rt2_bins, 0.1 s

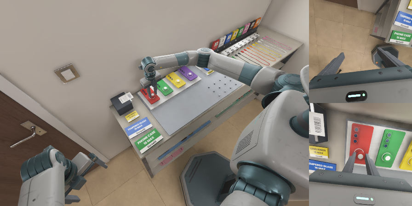R 690 -100 72, -1 0 -100, -33 -94 0, 36. L 542 483 252, 0 0 -100, 0 -100 0, 128. Base. Camera 270 375 866, 38 -43 -82, -81 -59 -6

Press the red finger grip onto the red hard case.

0 128 128 128 128 128 128 206 128 128 128 128 128 128 0 128 128 128
